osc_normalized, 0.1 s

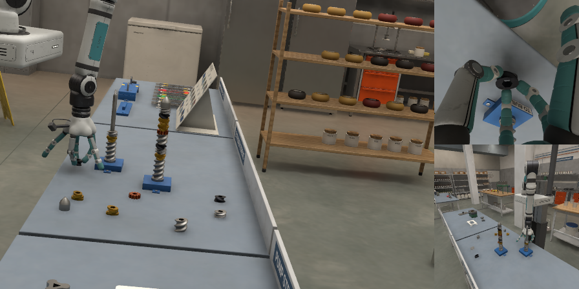R 232 234 40, 0 0 -100, 15 99 0, 30, tips 0 -23 146, 102 -33 138, 14 19 146, -14 19 146, -97 -31 142. Base. Camera 824 -1738 677, -7 97 -25, 99 10 13

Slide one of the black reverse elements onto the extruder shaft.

[0.040, 0.000, 0.133, 0.002, -0.004, -0.019, 0.80, 0.000, 0.000, 0.000, -0.011, 0.004, 0.008, 0.000, 0.000, 0.000, 0.000, 0.000, 0.000, 0.000, 0.000, 0.000, 0.000, 0.000, 0.000]
